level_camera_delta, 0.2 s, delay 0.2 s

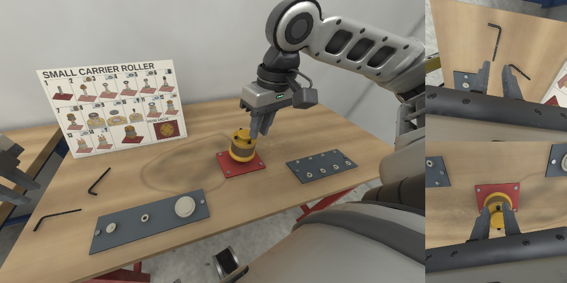R 117 233 274, 0 100 0, -89 0 -45, 22. L -404 293 142, -1 100 0, -21 0 98, 22. Base. Camera 416, 0 70 71, 100 0 0

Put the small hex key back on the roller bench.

R533463517500500500526 L500501500500500500500 B500500500
